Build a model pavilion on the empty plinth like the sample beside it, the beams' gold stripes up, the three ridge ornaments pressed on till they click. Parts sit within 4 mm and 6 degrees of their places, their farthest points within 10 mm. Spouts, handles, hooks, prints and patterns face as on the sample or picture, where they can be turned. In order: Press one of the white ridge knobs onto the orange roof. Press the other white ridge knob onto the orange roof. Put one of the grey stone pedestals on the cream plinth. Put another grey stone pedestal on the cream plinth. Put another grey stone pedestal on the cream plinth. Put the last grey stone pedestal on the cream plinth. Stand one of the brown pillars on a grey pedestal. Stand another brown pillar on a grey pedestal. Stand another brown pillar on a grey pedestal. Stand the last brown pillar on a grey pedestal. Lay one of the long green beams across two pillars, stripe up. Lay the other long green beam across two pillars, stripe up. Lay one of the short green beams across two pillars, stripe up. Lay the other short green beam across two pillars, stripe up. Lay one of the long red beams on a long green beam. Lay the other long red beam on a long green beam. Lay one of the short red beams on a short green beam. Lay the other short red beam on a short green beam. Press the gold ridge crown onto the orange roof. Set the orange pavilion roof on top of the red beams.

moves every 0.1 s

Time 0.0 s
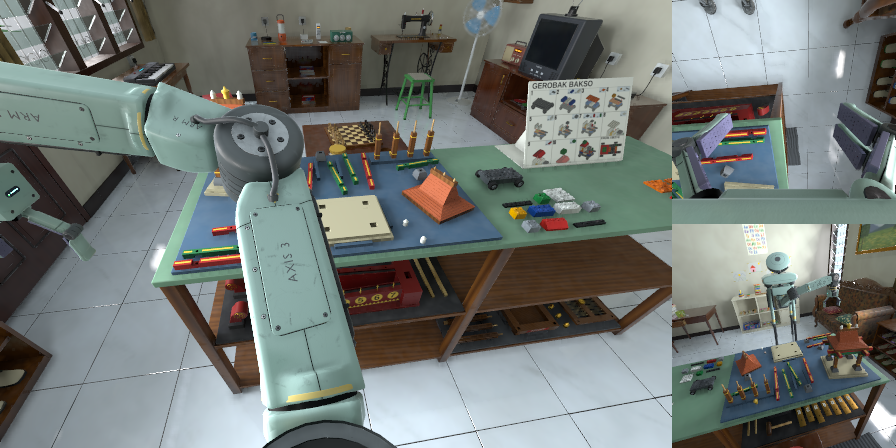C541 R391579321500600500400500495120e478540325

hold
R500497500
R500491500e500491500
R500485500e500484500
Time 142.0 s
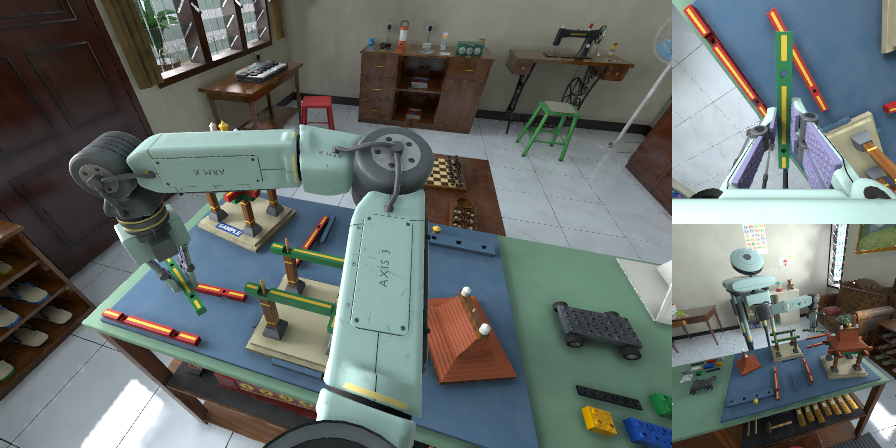C541 R429606333499600500576500565015e518548329

R531478500500519499500e527498492
R530478500500519500500e527491488
R531476500500519500500
R530477499499519500500
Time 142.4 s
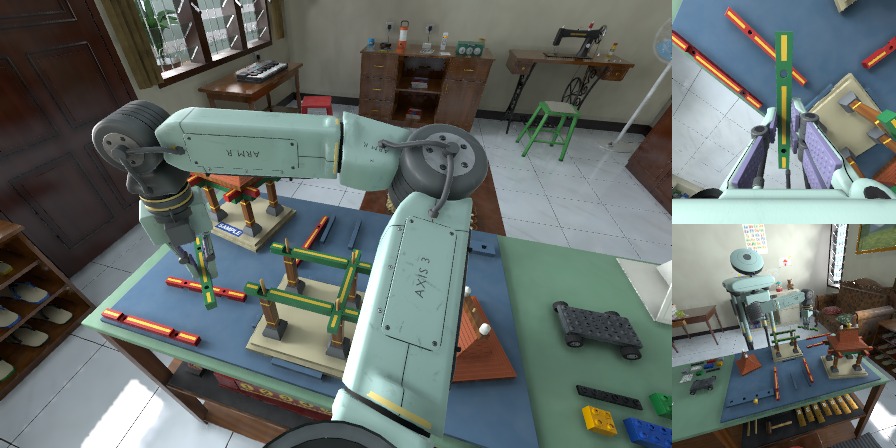C541 R442596333499600501591500541015e530545324

R531477500499519499500
R530478500499519499500
R530477499500519500500
R531477499500519500500e524500486
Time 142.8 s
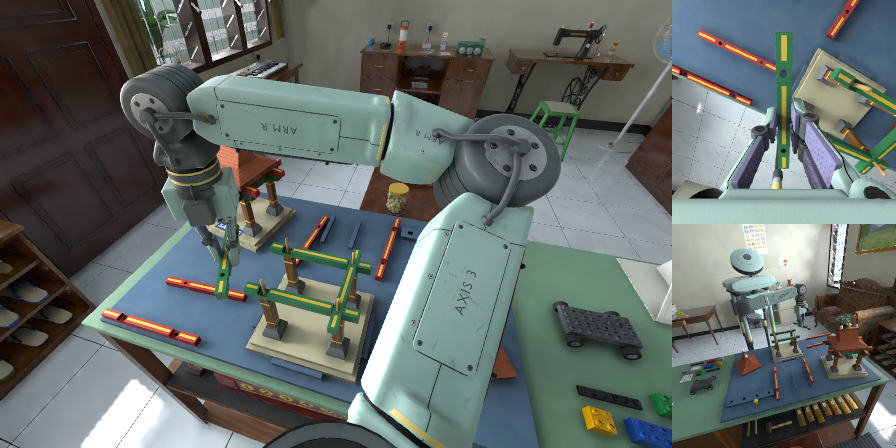C541 R455586332499600501599501513015e542539316

R531478500500519500500e522506489
R530480500499519500500e521500485
R530487500499518499500e521496481
R528498500500517499500
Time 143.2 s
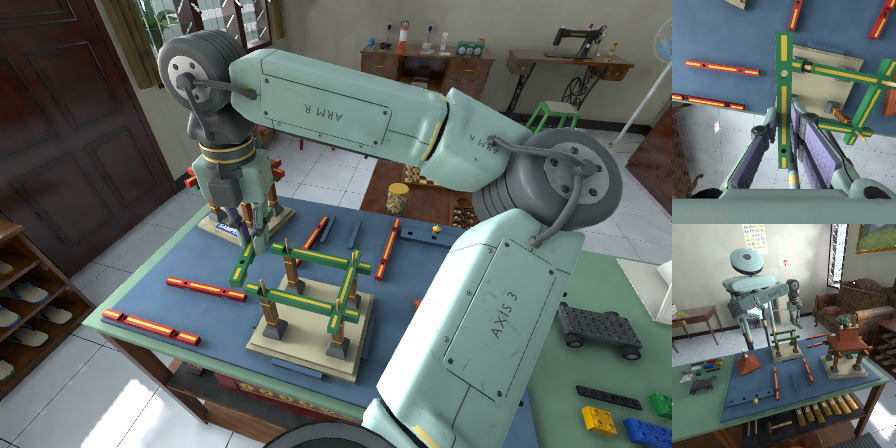C541 R468579332499600501599501486015e552540309

R523510500500514499500
R514518500500509500500
R506517500499505500500
R502509500
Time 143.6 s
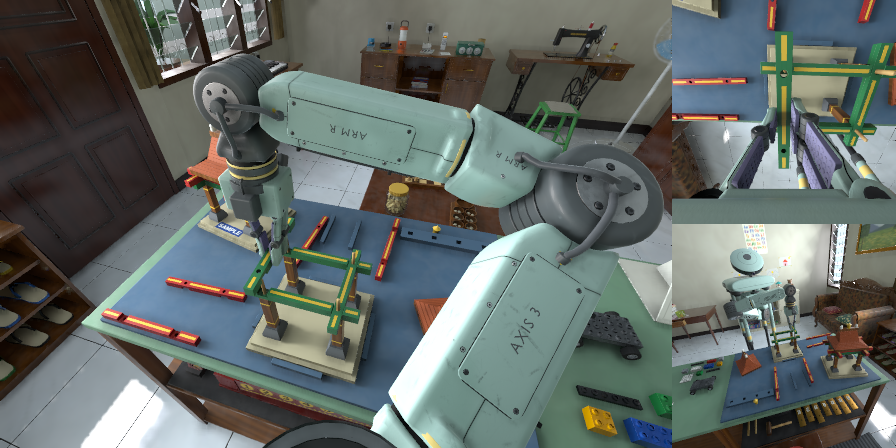C541 R474585332500600500596500473015e558542304

R501501500500500500500
R500500500
hold
R500503501500501500500
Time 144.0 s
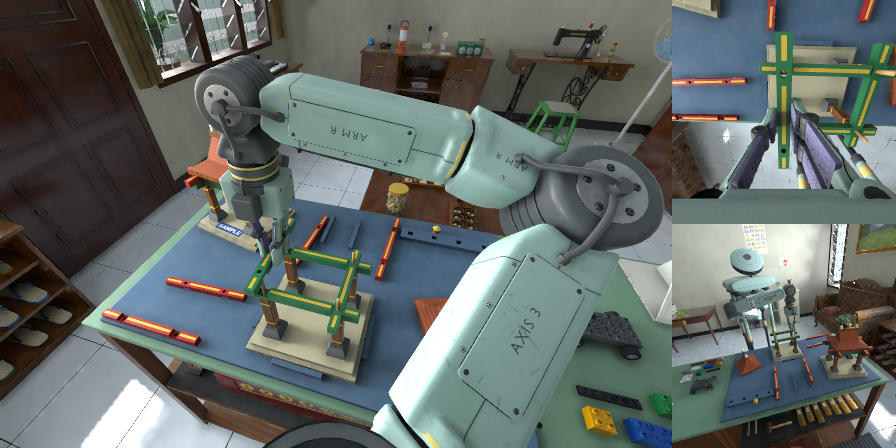C541 R474585332499600500596501473015e558542304

R500508501500502500500
R500511501500502500500
R500511501
R500511500
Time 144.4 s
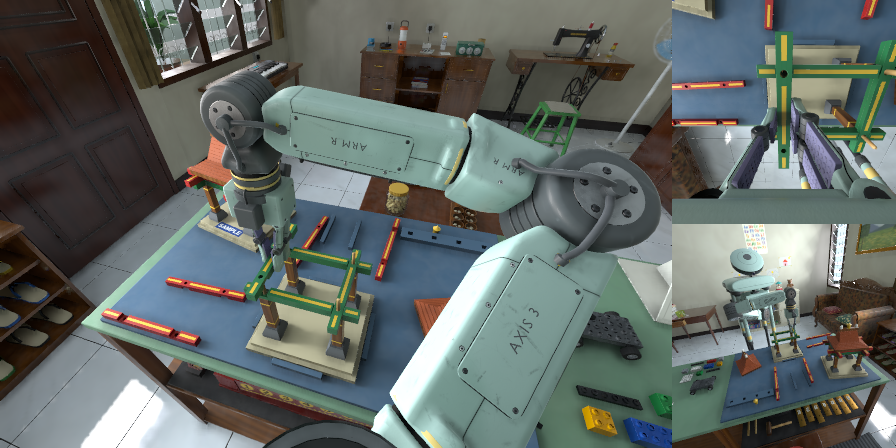C541 R474590332500600500596500471015e559543305

R500515500
R500518500
R500519500
R500516500
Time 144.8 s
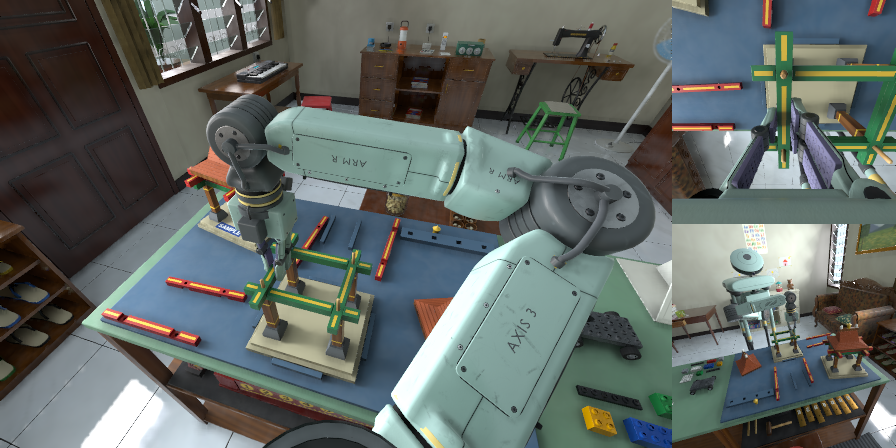C541 R474596332500600501596500471015e559545305

R500515500
R500511500
hold
R500507500
R500504500
R500503500
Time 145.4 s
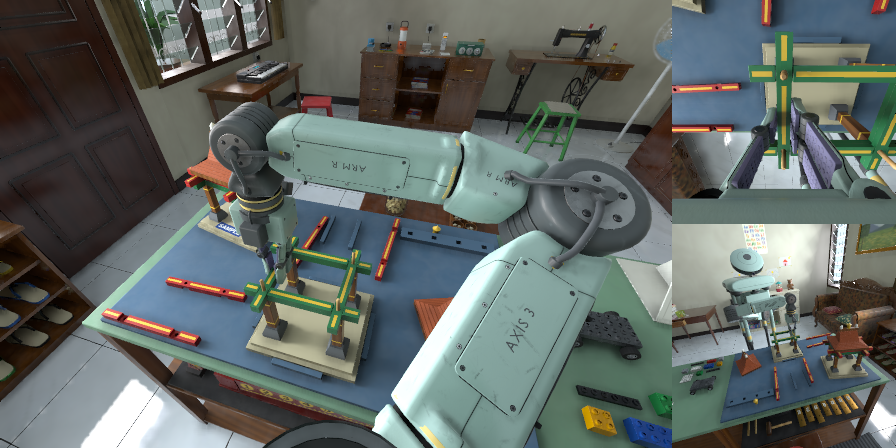C541 R474597332500600500596500471015e560546306

R500502500
hold
hold
R500502500499500500517
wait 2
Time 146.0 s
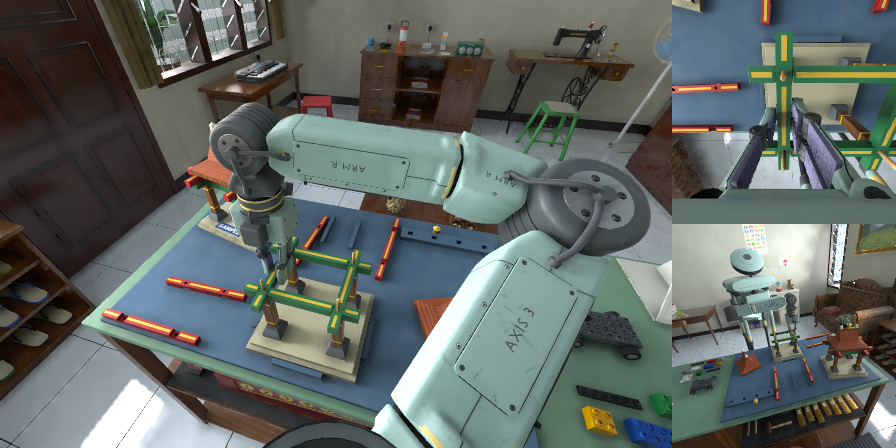C541 R474598332500600500596500471022e560546305

hold
R500500500
hold
R500494500
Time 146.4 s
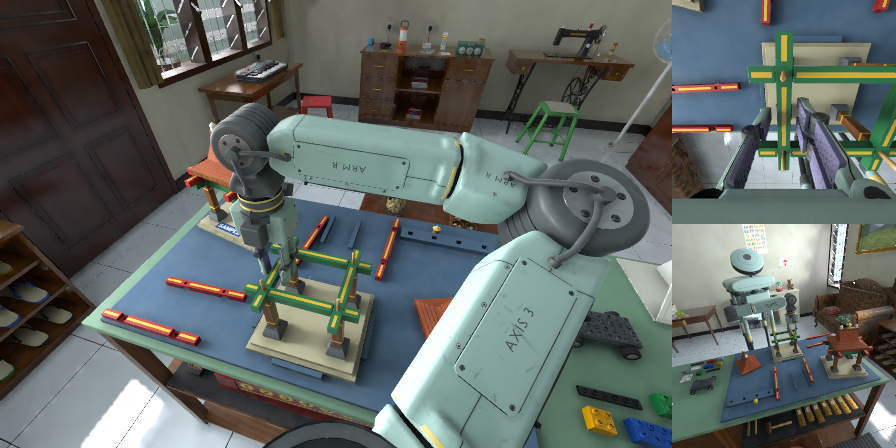C541 R474598332500600500596500471032e560546306

R500484500e499496499
R496477500500497500500e495494502
R489476500501493500500
R482482498500488500500
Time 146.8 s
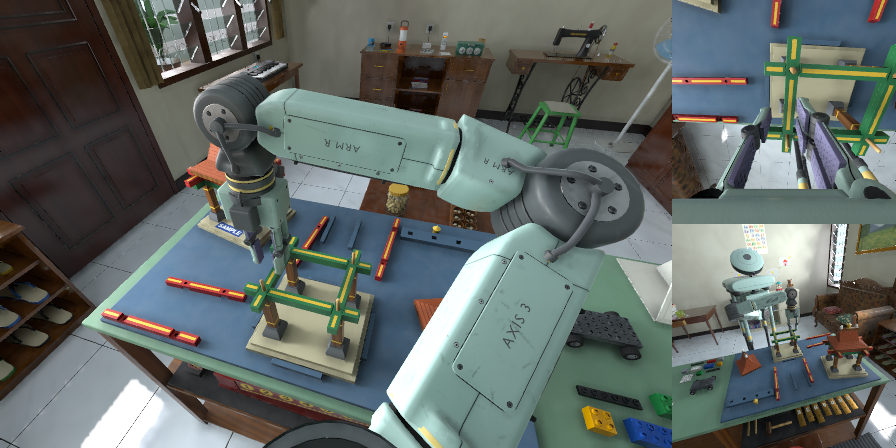C541 R471589332500600500598501478032e557544306

R476491497500485500500
R473498497500483500500
R473501497500482500500
R472502497500481500500
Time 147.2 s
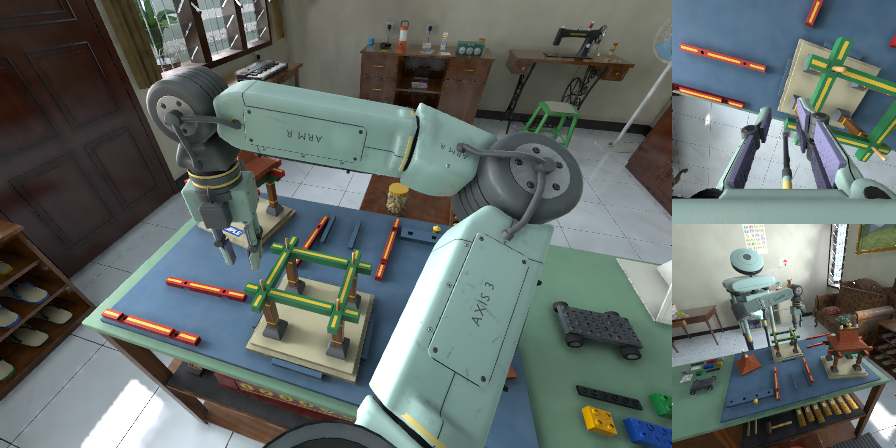C541 R459588331500600500600500504032e548543314

R472502497500481501500
R473504497500482501500
R472510496500482500500
R472515496501482500500
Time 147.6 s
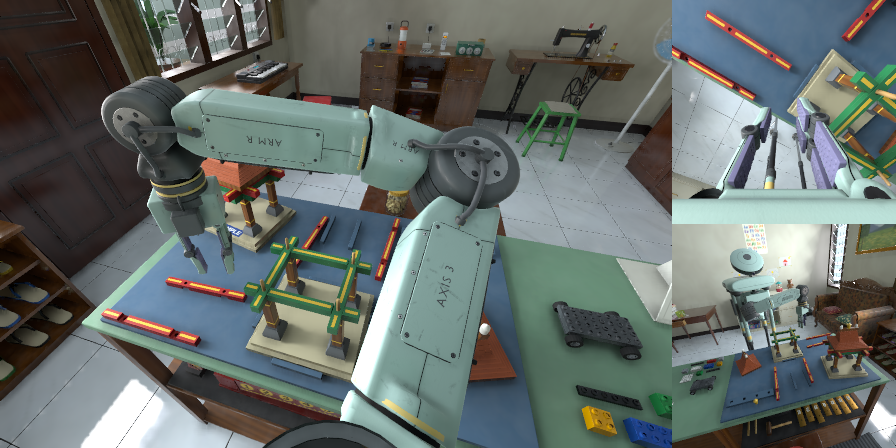C541 R447591329500600500595500531032e537545321

R472518497501482501500e476515517
R473520497500482501500e476516516
R472521497500482500500
R472522497500482500500
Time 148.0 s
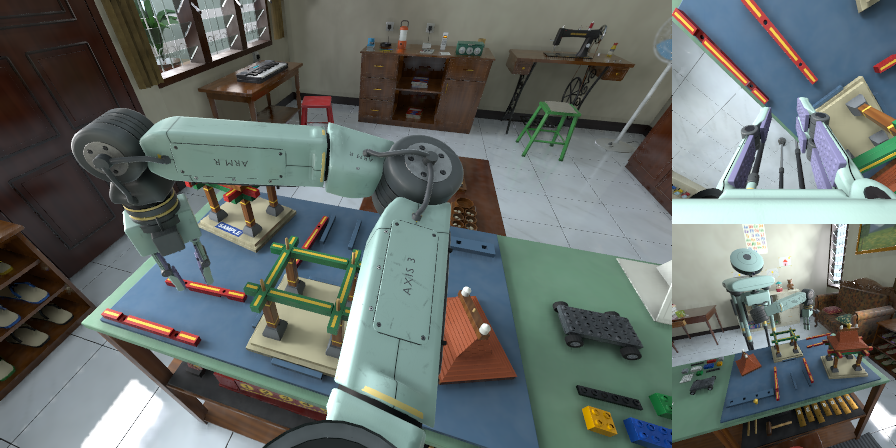C541 R435599328500600500583500555032e526550328

R472521497500482501500
R472521496500482501500
R473520496501482501500
R472521496501481501500
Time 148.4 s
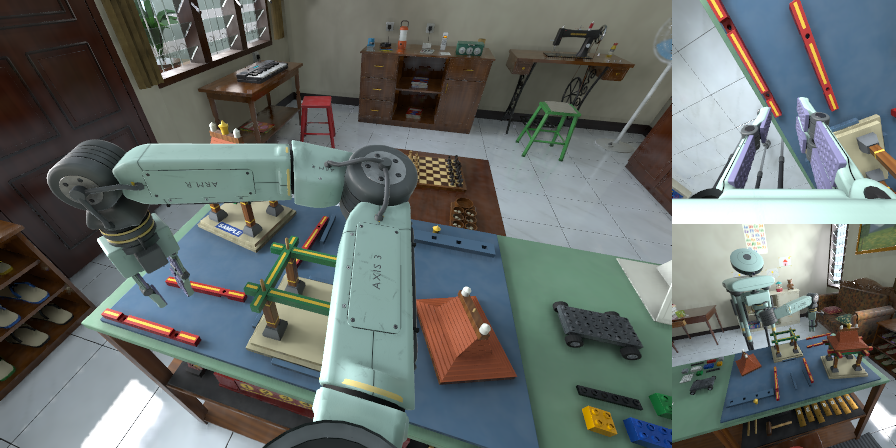C541 R423608327499600500565500576032e515555332

R472521497500482500500
R473521497500482500500
R473521497501482501500
R473520497501482501500
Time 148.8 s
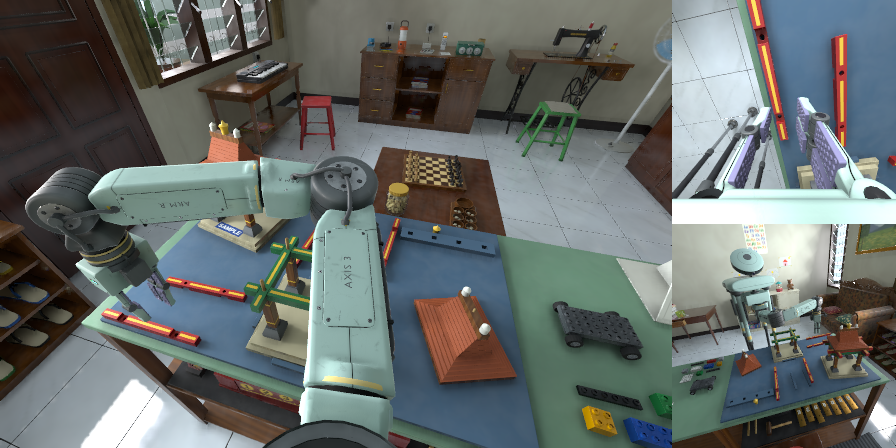C541 R413616325499600500545500589032e503561335

R474519497500484500500
R480519497500487500500
R488521498500492501500
R494517499500496501500
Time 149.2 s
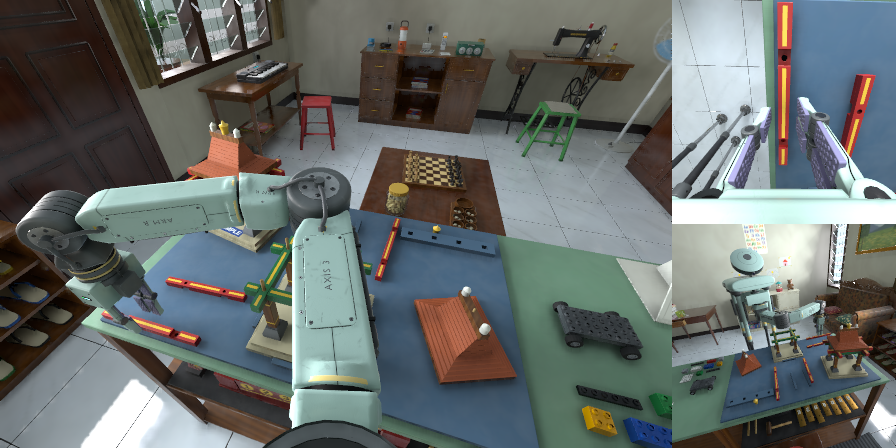C541 R404626324499600500526501596032e494566336

R498508500
hold
hold
hold
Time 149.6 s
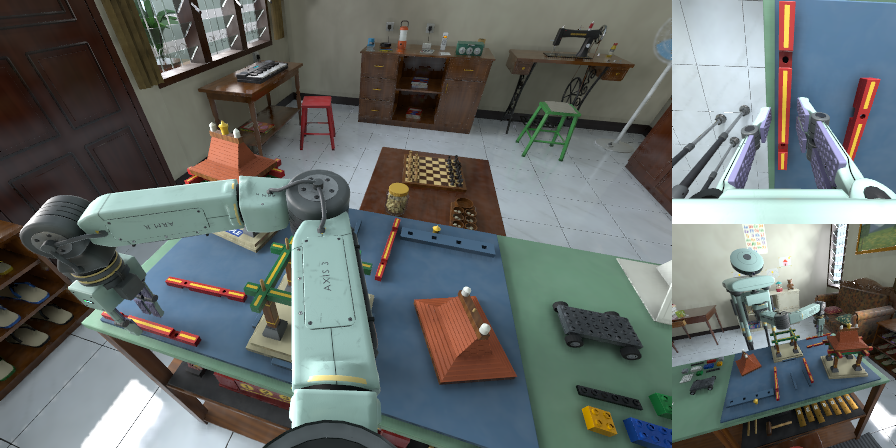C541 R404627324499600500526501597032e494567336

R501506499
R502512499
R501515499
R500512500
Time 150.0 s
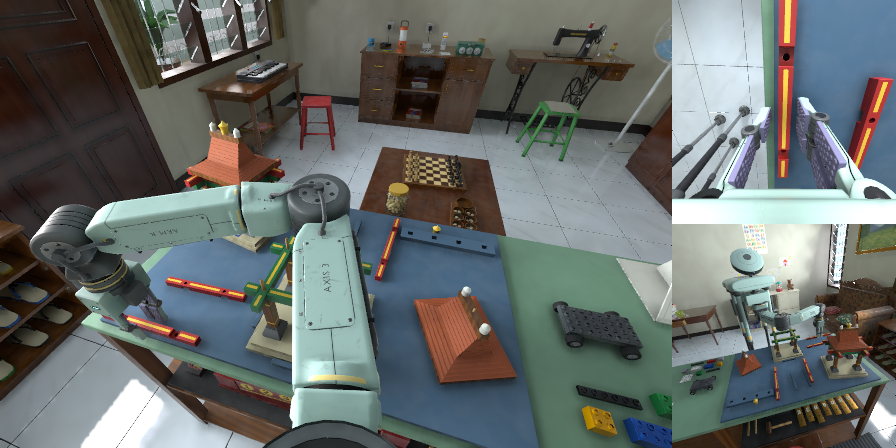C541 R404631324499600500526501597032e494569336

R500507500501500500500
hold
hold
hold
R500500500500500500468
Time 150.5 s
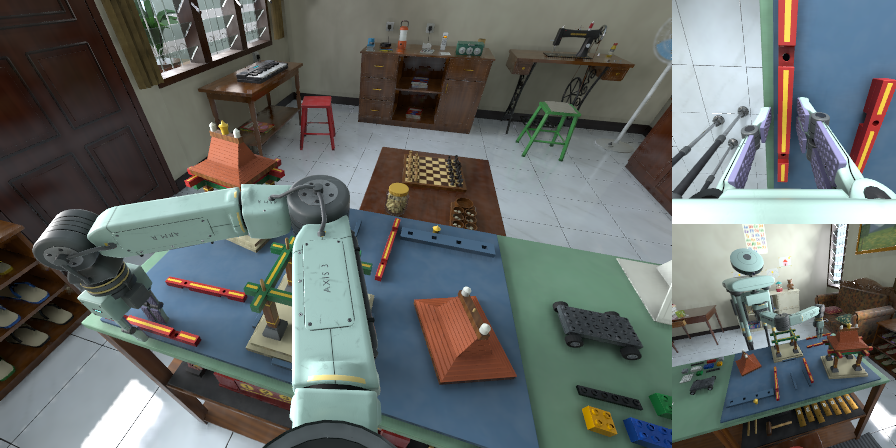C541 R404633324499600501526500597032e494569336

hold
hold
hold
hold
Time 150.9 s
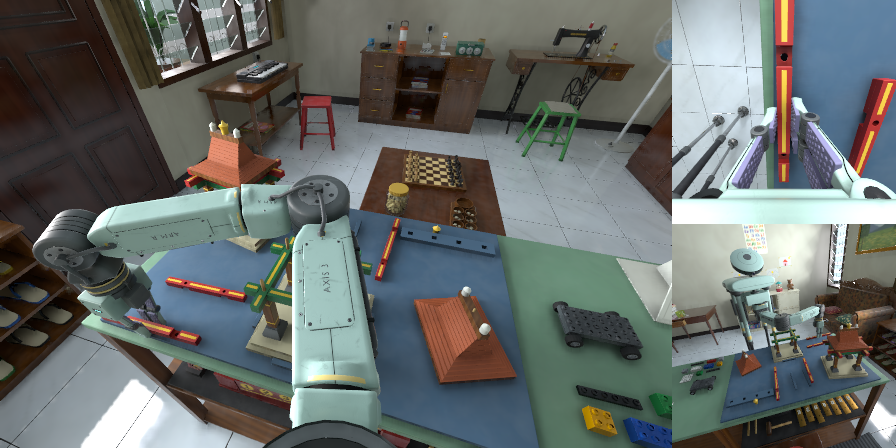C541 R404633324499600501526500597016e494569336

hold
hold
hold
R502495499
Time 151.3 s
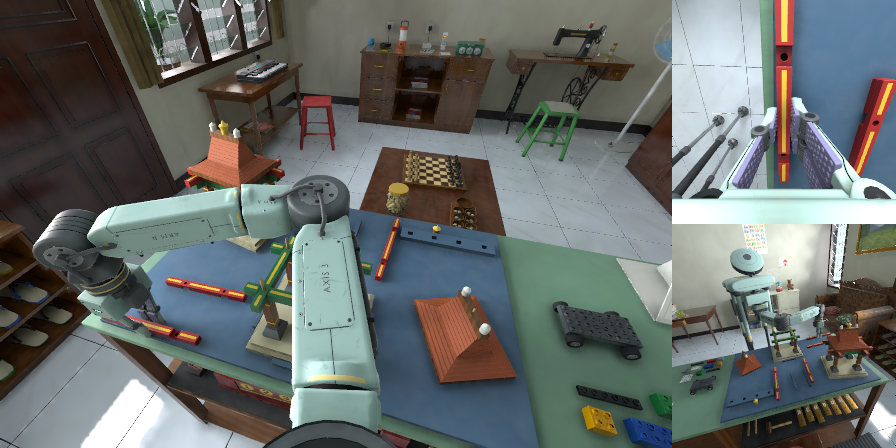C541 R404633324499600500526500597015e494569336

R505485497e504497500
R513475493e510490499
R525470487e521485498
R534467484
